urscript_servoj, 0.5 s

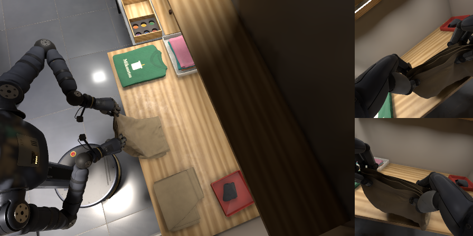R joints 7 13 -47 127 -13 -67 64, 434 44 1029, 28 51 -81, 96 -7 28, 0, tips 14 44 122, 22 56 125, 3 57 125, -12 51 121, -27 53 109. L joints 45 65 -71 141 14 -65 78, 437 164 1050, 23 -16 -96, -96 13 -25, 0, tips 18 -43 123, 20 -58 126, 3 -52 124, -13 -49 122, -27 -51 109. Torso joints 825. Base. Camera 594 -261 2136, 15 29 -95, 97 -25 7
servoj([0.1223, 0.2291, -0.8246, 2.2251, -0.2248, -1.1710, 1.1132]) # right
rq_move(255) # right
set_thumb([0.014, 0.044, 0.122]) # right
set_index([0.022, 0.056, 0.125]) # right
set_middle([0.003, 0.057, 0.125]) # right
set_ring([-0.012, 0.051, 0.121]) # right
set_little([-0.027, 0.053, 0.109]) # right
servoj([0.7806, 1.1293, -1.2336, 2.4596, 0.2414, -1.1343, 1.3599]) # left
rq_move(255) # left
set_thumb([0.018, -0.043, 0.123]) # left
set_index([0.020, -0.058, 0.126]) # left
set_middle([0.003, -0.052, 0.124]) # left
set_ring([-0.013, -0.049, 0.122]) # left
set_little([-0.027, -0.051, 0.109]) # left
set_torso([0.825])
set_base([0.000, 0.000, 0.0000])

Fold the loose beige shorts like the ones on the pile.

servoj([0.3132, 0.2076, -0.8711, 2.2000, -0.0328, -1.3936, 1.0368]) # right
set_thumb([0.021, 0.078, 0.101]) # right
set_index([0.019, 0.034, 0.114]) # right
set_middle([0.005, 0.045, 0.120]) # right
servoj([0.7402, 1.2099, -1.1949, 2.4663, 0.3218, -1.0734, 1.4958]) # left
set_thumb([0.021, -0.078, 0.101]) # left
set_index([0.020, -0.031, 0.114]) # left
set_middle([0.005, -0.043, 0.120]) # left
set_base([0.000, 0.000, 0.0003])
